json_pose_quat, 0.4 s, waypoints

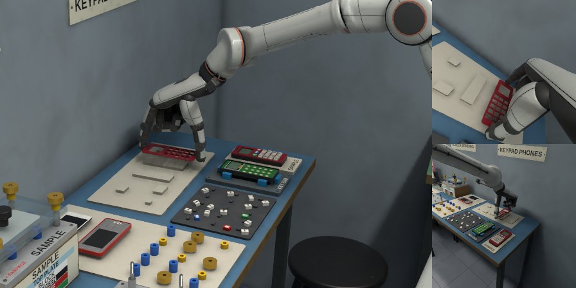R 799 -56 50, 2 0 -100, 99 14 2, 85, tips 22 -6 177, 21 139 178, 9 62 96, -14 58 85, -30 57 77. Base. Camera 41 1292 705, 40 -83 -38, -89 -45 5
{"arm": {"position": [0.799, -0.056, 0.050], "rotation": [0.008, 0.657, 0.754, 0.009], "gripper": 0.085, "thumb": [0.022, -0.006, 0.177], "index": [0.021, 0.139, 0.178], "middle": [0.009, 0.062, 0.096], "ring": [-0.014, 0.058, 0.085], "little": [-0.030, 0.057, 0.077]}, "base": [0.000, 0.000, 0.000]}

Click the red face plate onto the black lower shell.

{"arm": {"position": [0.719, -0.074, 0.070], "rotation": [0.007, 0.656, 0.754, 0.008], "gripper": 0.070, "thumb": [0.022, 0.003, 0.178], "index": [0.021, 0.131, 0.180], "middle": [0.009, 0.063, 0.090], "ring": [-0.015, 0.059, 0.081], "little": [-0.030, 0.059, 0.073]}}
